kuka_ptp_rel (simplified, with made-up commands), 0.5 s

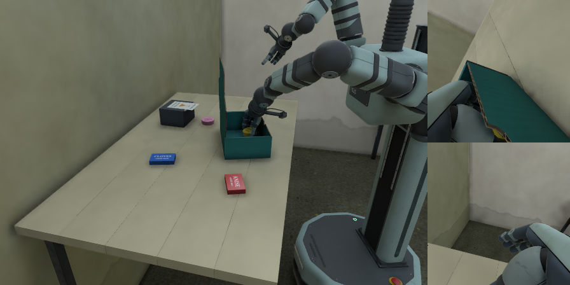R joints 170 14 24 134 75 -24 112, 384 -358 220, 55 -26 -80, -50 -86 -7, 81, tips 13 -10 103, 18 89 104, 3 90 105, -11 90 102. L joints 115 12 51 96 13 -11 -90, 492 -62 21, 21 -3 -98, 0 100 -3, 51, tips 12 -8 105, 18 -71 105, 3 -72 106, -11 -65 102. Torso joints 620. Base. Camera 657 1011 525, -2 -89 -45, -100 3 -2

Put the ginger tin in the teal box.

L: GRIP(65.5)
L: SET_thumb({thumb_x 0.0, thumb_y 8.3, thumb_z 0.0})
L: SET_index({index_x 0.1, index_y -7.0, index_z 0.0})
L: SET_middle({middle_x 0.0, middle_y -7.7, middle_z -0.3})
L: SET_ring({ring_x -0.1, ring_y -12.8, ring_z 0.0})
